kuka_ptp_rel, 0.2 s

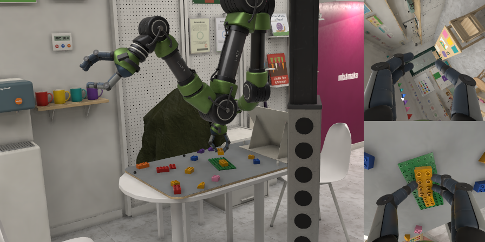R joints 59 -4 78 39 -69 91, 314 -490 811, -4 -2 -100, -95 -30 4, 26, tips 0 -22 144, 12 22 146, -12 21 146. L joints 46 12 135 0 -107 -45, 491 550 1322, 91 28 -29, -39 38 -84, 43, tips 0 30 145, 12 -29 146, -12 -29 146. Torso joints 799. Base. Camera -111 1639 1422, 28 -94 -20, -96 -28 -4

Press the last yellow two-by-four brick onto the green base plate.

R: PTP_REL {A1 -0.59, A2 0.12, A3 -0.99, A4 0.19, A5 -1.81, A6 -4.11}
R: GRIP(11.0)
L: GRIP(43.1)
